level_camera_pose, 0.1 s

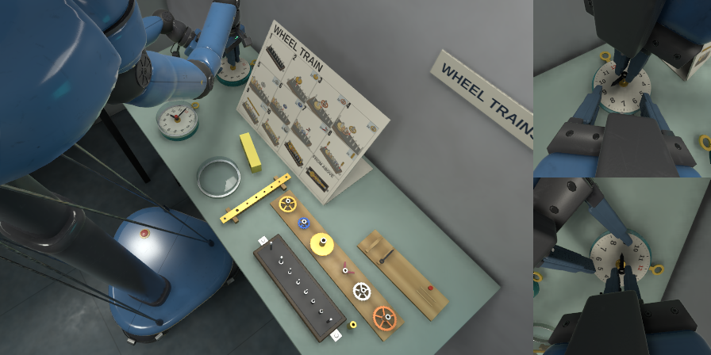R -125 889 944, 0 100 0, 62 0 79, 11. L -173 905 954, 76 63 -14, -18 0 -98, 69. Base. Camera 955, -1 88 47, 100 1 0
R469722486500600500562500579011 L457726488576563486482500402069 B500500500

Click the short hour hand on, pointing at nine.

R468722486500600500571500570000 L455727489573566486481500402050
